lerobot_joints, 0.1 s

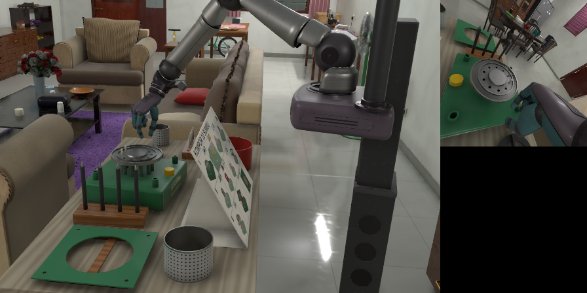R joints 9 65 -2 72 -122 -47 65, 653 12 159, 1 2 -100, 47 88 2, 10, tips 15 29 124, 15 65 126, 7 43 74, -10 40 66, -21 39 59. Torso joints 858. Base. Camera -37 1343 666, 29 -89 -35, -95 -31 3
{"j1.pos": 8.9, "j2.pos": 65.3, "j3.pos": -2.4, "j4.pos": 71.5, "j5.pos": -121.6, "j6.pos": -46.6, "j7.pos": 65.4, "grip.pos": 10, "thumb_x.pos": 14.8, "thumb_y.pos": 29.0, "thumb_z.pos": 124.2, "index_x.pos": 15.1, "index_y.pos": 64.9, "index_z.pos": 125.6, "middle_x.pos": 6.7, "middle_y.pos": 43.2, "middle_z.pos": 74.0, "ring_x.pos": -9.6, "ring_y.pos": 40.5, "ring_z.pos": 66.2, "little_x.pos": -21.0, "little_y.pos": 39.1, "little_z.pos": 59.3, "t1.pos": 858.5, "forward.pos": 0.0, "left.pos": 0.0, "turn_left.pos": 0.0}

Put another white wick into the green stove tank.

{"j1.pos": 15.6, "j2.pos": 67.7, "j3.pos": -3.9, "j4.pos": 69.2, "j5.pos": -123.4, "j6.pos": -52.3, "j7.pos": 60.0, "grip.pos": 10, "thumb_x.pos": 14.8, "thumb_y.pos": 28.4, "thumb_z.pos": 124.3, "index_x.pos": 15.1, "index_y.pos": 65.2, "index_z.pos": 125.7, "middle_x.pos": 6.6, "middle_y.pos": 43.3, "middle_z.pos": 74.2, "ring_x.pos": -9.6, "ring_y.pos": 40.6, "ring_z.pos": 65.6, "little_x.pos": -21.0, "little_y.pos": 39.3, "little_z.pos": 58.6, "t1.pos": 858.3, "forward.pos": 0.0, "left.pos": -0.1, "turn_left.pos": 0.0}
